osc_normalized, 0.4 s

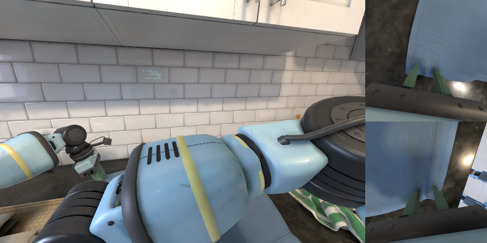R 374 79 926, 12 -17 -98, -78 -62 1, 32. L 678 311 927, 14 -31 -94, -91 -41 0, 35. Base. Head 0 15. Camera 230 0 1285, 97 0 -26, 0 -100 0

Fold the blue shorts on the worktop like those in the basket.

[0.023, 0.017, 0.000, -0.003, 0.003, -0.002, 0.63, -0.028, -0.017, 0.000, 0.000, 0.000, 0.000, 0.62, 0.000, 0.000, 0.000, 0.000, 0.000]
